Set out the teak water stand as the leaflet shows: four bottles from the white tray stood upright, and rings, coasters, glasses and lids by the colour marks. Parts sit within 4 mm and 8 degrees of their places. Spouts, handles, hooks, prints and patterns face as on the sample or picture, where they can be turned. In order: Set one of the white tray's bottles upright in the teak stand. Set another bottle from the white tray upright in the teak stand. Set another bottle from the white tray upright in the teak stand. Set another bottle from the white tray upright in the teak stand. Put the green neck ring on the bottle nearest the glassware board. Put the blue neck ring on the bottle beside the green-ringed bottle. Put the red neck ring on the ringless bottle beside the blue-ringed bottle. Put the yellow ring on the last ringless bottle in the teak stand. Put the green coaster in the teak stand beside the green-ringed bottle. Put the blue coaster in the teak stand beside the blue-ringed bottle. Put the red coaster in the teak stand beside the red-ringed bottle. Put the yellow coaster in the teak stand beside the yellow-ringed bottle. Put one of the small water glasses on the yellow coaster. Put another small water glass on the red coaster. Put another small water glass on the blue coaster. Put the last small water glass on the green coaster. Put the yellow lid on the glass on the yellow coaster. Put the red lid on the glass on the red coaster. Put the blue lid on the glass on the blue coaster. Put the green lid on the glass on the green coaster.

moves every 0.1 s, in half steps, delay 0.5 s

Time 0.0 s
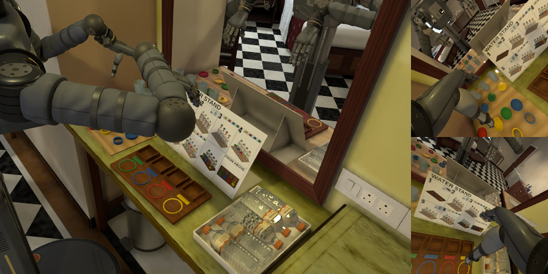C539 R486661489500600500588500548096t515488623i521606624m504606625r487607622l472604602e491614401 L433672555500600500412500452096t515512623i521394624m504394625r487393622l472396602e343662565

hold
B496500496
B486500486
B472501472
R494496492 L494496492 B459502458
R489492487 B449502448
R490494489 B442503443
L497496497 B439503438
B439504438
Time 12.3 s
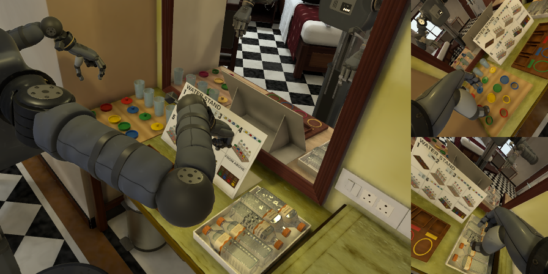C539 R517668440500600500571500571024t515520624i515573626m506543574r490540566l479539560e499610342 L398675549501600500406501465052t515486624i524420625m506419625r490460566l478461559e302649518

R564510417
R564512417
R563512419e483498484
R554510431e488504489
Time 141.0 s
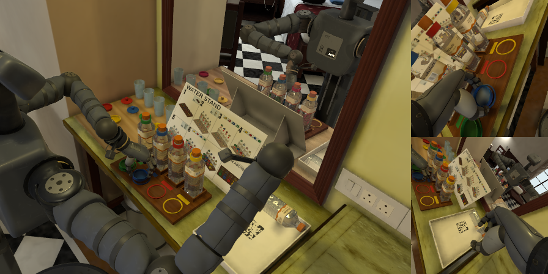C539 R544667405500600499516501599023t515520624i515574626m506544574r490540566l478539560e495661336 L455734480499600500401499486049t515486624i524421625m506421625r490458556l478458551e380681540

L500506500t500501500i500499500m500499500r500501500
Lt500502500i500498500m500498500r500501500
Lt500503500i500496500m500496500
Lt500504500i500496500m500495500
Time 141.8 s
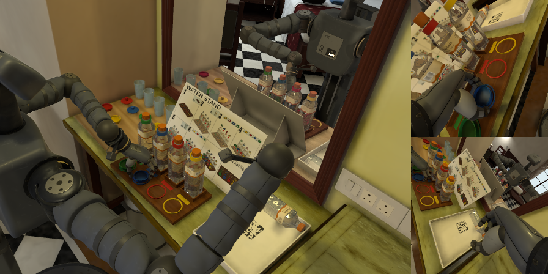C539 R544667405500600499516501599023t515520624i515574626m506544574r490540566l478539560e495661336 L455735480499600500401499486053t515488624i524419625m506420625r490458556l478458551e379682540

L494486501r500501504l500500503
L483476502502496500500l500500502
L450476502504488501500r500500502
L418482507505480503500m500499500e467488517
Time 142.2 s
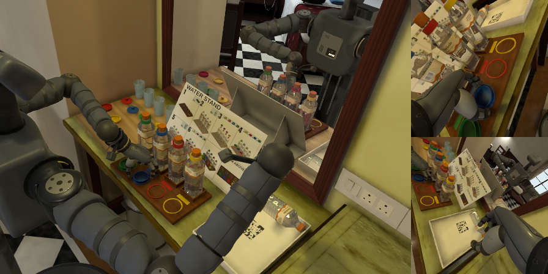C539 R544667405500600499516501599023t515520624i515574626m506544574r490540566l478539560e495661336 L456735480499600500401499486062t514492624i524414625m506414625r490459559l478460554e379682540

L409488533507476506500l501500501e448488520
L417492560507476506500t500501500i500499500e426484523
L429496579507476506500l500500501e409480525
L439498590507478506500e403482517
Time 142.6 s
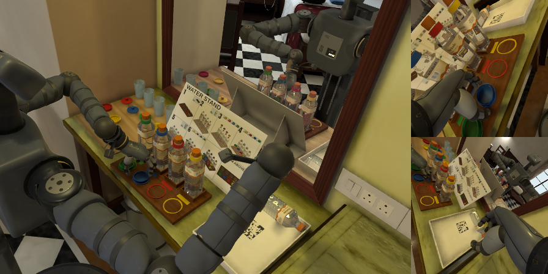C539 R544667405500600499516501599023t515520624i515574626m506544574r490540566l478539560e495661336 L453732481499600501401499484063t515492624i523414625m506414625r491460564l478461558e379681540

L448500594507478506500e404480512
L454500596507478506500
L458500597507478506500
L459502599507478504500
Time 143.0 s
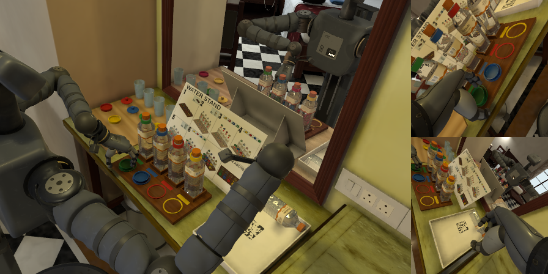C539 R544667405500600500516500599023t515520624i515574626m506544574r490540566l478539560e495661336 L434730489496600505405498468064t515492624i524414625m506413625r490460566l479461559e368678544

L461502602507478504500
L465502601507478506500e438484491
L467502601507478506500e451482490
L469502602507478504500
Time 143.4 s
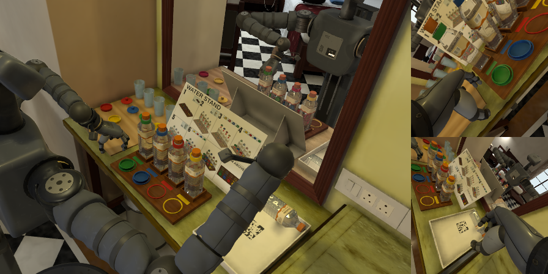C539 R544667405500600500516501599023t515520624i515574626m506544574r490540566l478539560e495661336 L423730510491599509412496452064t514493624i524413625m506413625r490460566l478461560e347674547

L471502602507478504500
L468502603507478504500
L468502603507478504500
L469502602509478504500
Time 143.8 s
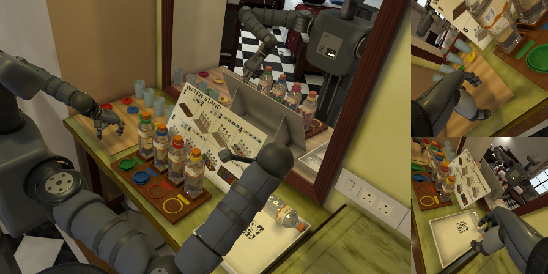C539 R544667405500600500516501599023t515520624i515574626m506544574r490540566l478539560e495661336 L415730532485598512421496438064t514493624i524413625m506413625r490460566l478461560e330671545

L471502602509478504500
L470502604507478504500e502494500
L471502602505482503500e504494501
L470502598505486503500e502498500
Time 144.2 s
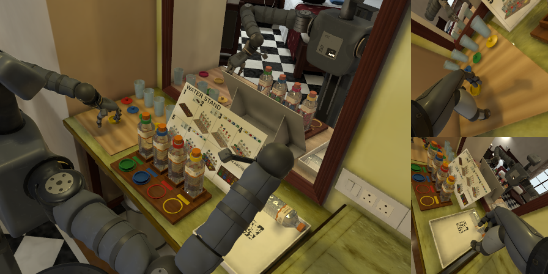C539 R544667405500600500516501599023t515520624i515574626m506544574r490540566l478539560e495661336 L408730554481597514433497426064t514493624i524413625m506413625r490460566l478461560e322670543

L474502582503492503500e500500500
L481502561502496500500e500500500
L489500536e498500500
L494500517e498500500
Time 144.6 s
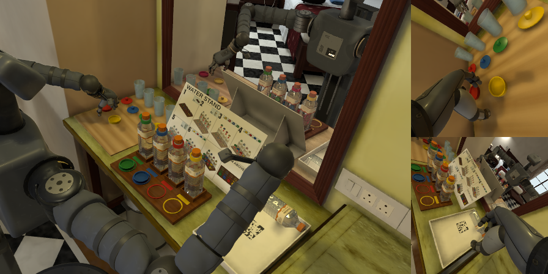C539 R544667405500600500516501599023t515520624i515574626m506544574r490540566l478539560e495661336 L401731577475596515446499416064t514493624i524413625m506413625r490460566l478461560e320669542

L499498506502500500500e498500500
Le500500500
hold
hold
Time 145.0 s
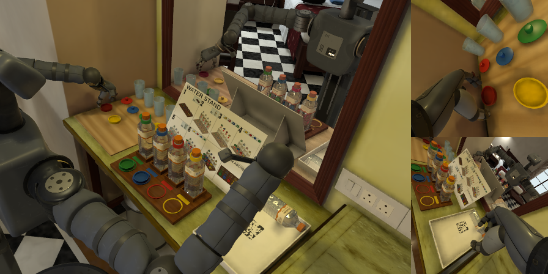C539 R544667405500600499516501599023t515520624i515574626m506544574r490540566l478539560e495661336 L396731593473595515451499413064t514493624i524413625m506413625r490460566l478461560e321669542

L500516500
L498530500
L498534500
L500528500t500495500i500504500m500504500
L500518500i500505500m500505500
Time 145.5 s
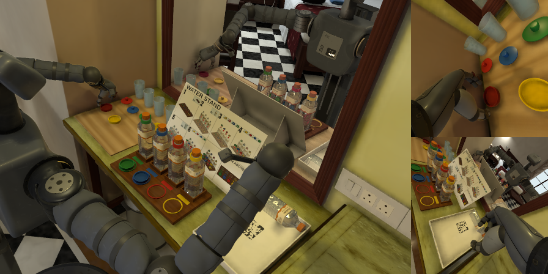C539 R544667405500600500516501599023t515520624i515574626m506544574r490540566l478539560e495661336 L396731594473595515451500413064t515493624i524413625m506413625r490460566l478461560e321669542

L500508500t500495500m500505500
Lt500495500i500505500m500505500
Li500505500m500505500
Lt501500500i500501500m500501500
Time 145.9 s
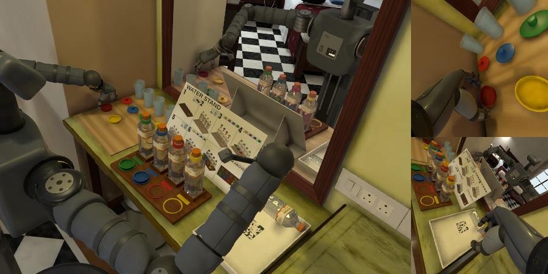C539 R544667405500600499516501599023t515520624i515574626m506544574r490540566l478539560e495661336 L396736594473595515451500413064t515493624i524413625m506413625r490460566l478461560e321670543

Lt501495500i500502500m500501500l500500499
L500498498t501490499i500504500m500503499r500500497l501500497
L499486496500502500500t501487498i500506499m500505498
L499468487500504500500
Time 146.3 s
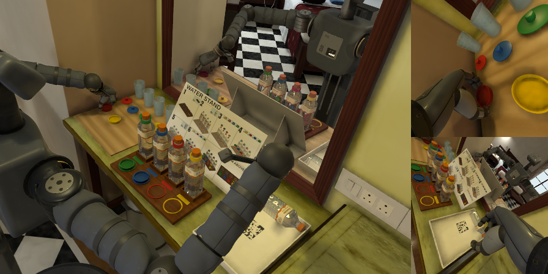C539 R544667405500600499516501599023t515520624i515574626m506544574r490540566l478539560e495661336 L396739594473595516451500413054t515488624i523418625m506419625r490460566l478461560e322671543

L498448465500510500500t500488499i499510499m500506499r499500497l501500498
L502438441500516500500l500500498
L512452418500520500500m500504500r500500497l500500498
L523472405500520500500t502487498r500499497l500500498e491490496
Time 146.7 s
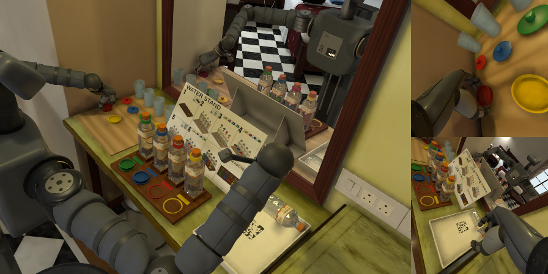C539 R544667405500600499516501599023t515520624i515574626m506544574r490540566l478539560e495661336 L396739594473595515451500413051t515486624i524419626m506421625r490460565l479461559e322671543

L529488398498520501500e501490502
L534496397498518501500r500499497l500499498
L534500397498518500500
L534500397500518500500
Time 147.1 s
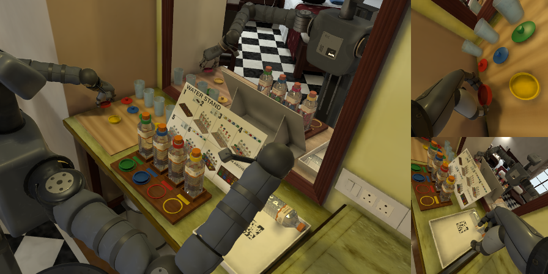C539 R544667405500600499516501599023t515520624i515574626m506544574r490540566l478539560e495661336 L396729587474595518445500417047t514484624i524420625m506424624r490460561l479461556e316669541

L534500397500518500500r500499499l500499498
L535500399498518500500
L535500399498518500500
L535502399500520502500r499499499l500499500e572502518
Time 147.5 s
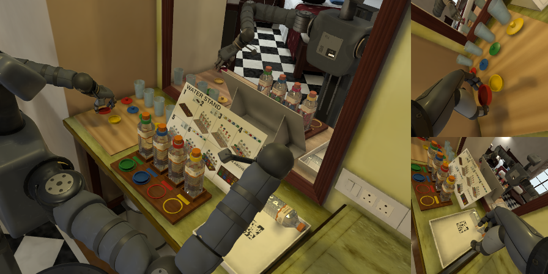C539 R544667405500600499516501599023t515520624i515574626m506544574r490540566l478539560e495662336 L402725566477595521433500426047t514484624i524420626m506424625r490459558l479460553e316667541

L537502400500520502500
L543500401500518500500
L549502403498518500500
L553500408498520500500
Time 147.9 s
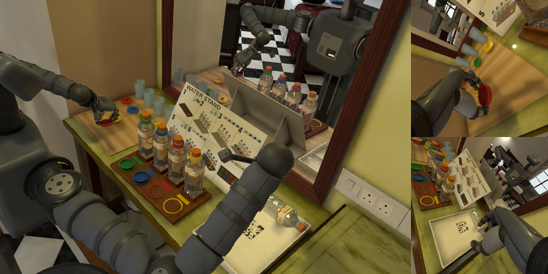C539 R544667405500600499516501599023t515520624i515574626m506544574r490540566l478539560e495662336 L409725544480595524423500436047t514484624i524420626m506424625r490458557l478459551e324669544

L557500411500520500500e615508491
L563500412500518500500e620508482
L568500416500518500500e616508473
L571502421498518500500e606510464
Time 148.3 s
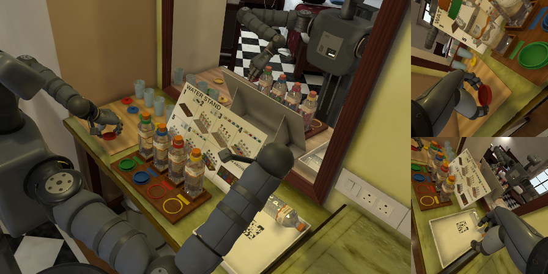C539 R544667405500600499516501599023t515520624i515574626m506544574r490540566l478539560e495661336 L418725522483595527415500447047t514484624i524420626m506424625r490457556l478458551e342671547

L572502423498518500500e599506458
L574504424500520500500
L576508426500520500500
L575514428498518500500
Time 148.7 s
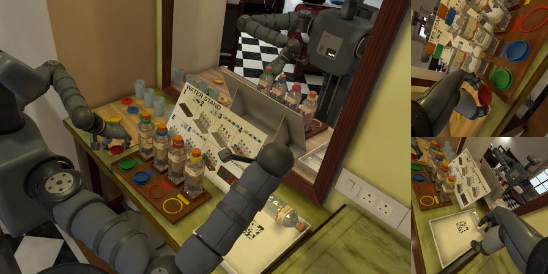C539 R544667405500600499516501599023t515520624i515574626m506544574r490540566l478539560e495661336 L430725503487595529408500460047t514484624i524420626m506424625r490457556l478458551e367673545

L576520432498516500500e569510445
L575524436500514498500e566506442
L565522446500510498500t503488499i498510499
L551520459
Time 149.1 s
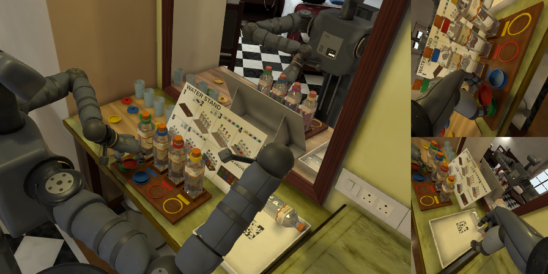C539 R544667405500600499516501599023t515520624i515574626m506544574r490540566l478539560e495661336 L446726486491595530404499473047t514484624i524420626m506424625r490457556l478458551e389675536

L532514477
L515506489
L505502497
hold
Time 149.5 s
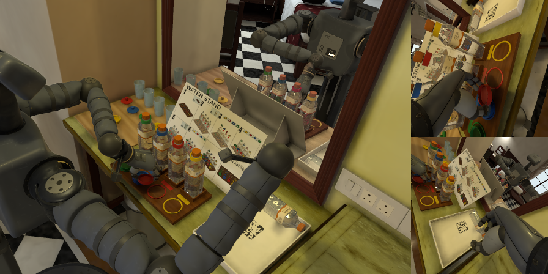C539 R544667405500600499516501599023t515520624i515574626m506544574r490540566l478539560e495661336 L463730471494595531401499485047t514484624i524420626m506424625r490457556l478458551e405677524

Lt500487498m500502500
hold
hold
L498504501
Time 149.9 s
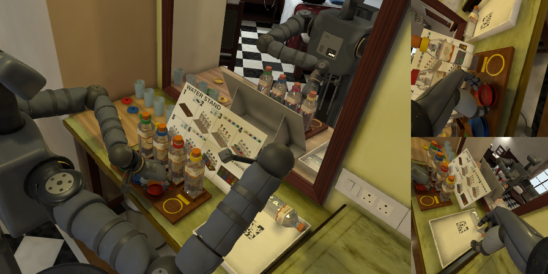C539 R544667405500600499516501599023t515520624i515574626m506544574r490540566l478539560e495661336 L471733464495595531401499486047t516484625i523420626m506425625r490457556l478458551e411680518

L498508501t501491499i499507499
L500510502t500497500i500503500m500501500
Lt500501500i500499500m500499500
L500504500t500502500i500498500m500497500
